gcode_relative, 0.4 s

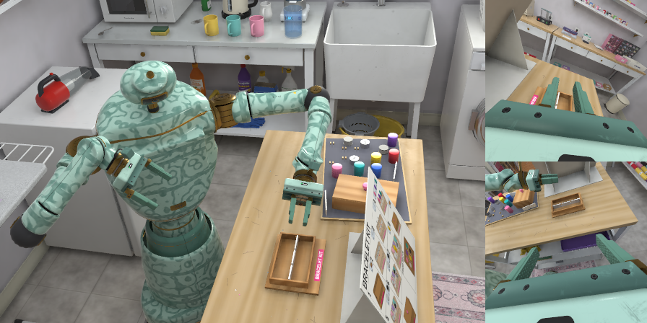R 398 -98 1100, 46 64 -62, 80 -60 -3, 110. L 621 219 1023, 77 -60 -21, -58 -80 14, 28. Base. Camera 1511 -267 2013, -74 28 -61, 42 91 -8

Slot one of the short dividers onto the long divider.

T2 G91 G1 X-28.4 Y36.2 Z0.4 A10.7 B-3.0 C7.4 S28.2
